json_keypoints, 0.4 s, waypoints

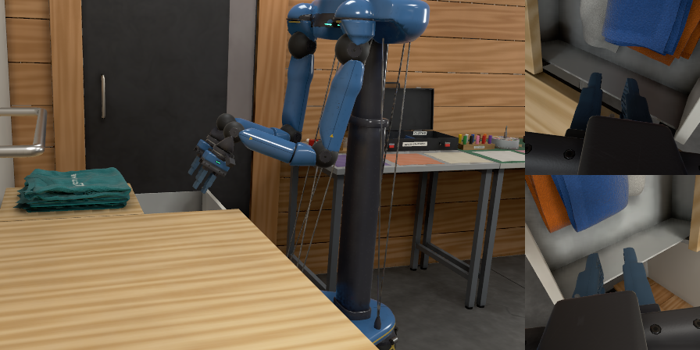R 532 -110 855, 52 0 -85, 85 0 52, 24. L 558 88 854, 52 0 -85, -85 0 -52, 24. Base. Camera 1024 2047 1384, -32 -92 -23, -95 32 4
{"right": {"points": [469.0, -110.1, 957.3, 512.9, -110.3, 843.5, 550.5, -110.2, 866.5]}, "left": {"points": [495.8, 88.4, 956.9, 539.4, 88.0, 843.1, 576.6, 87.8, 865.7]}, "base": [0.0, 0.0, 0.000]}

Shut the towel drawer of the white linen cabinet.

{"right": {"points": [445.8, -128.2, 957.2, 489.8, -128.5, 843.4, 527.3, -128.4, 866.4]}, "left": {"points": [496.2, 88.7, 956.4, 539.5, 88.1, 842.4, 576.8, 88.0, 864.9]}, "base": [21.5, 17.9, 0.002]}
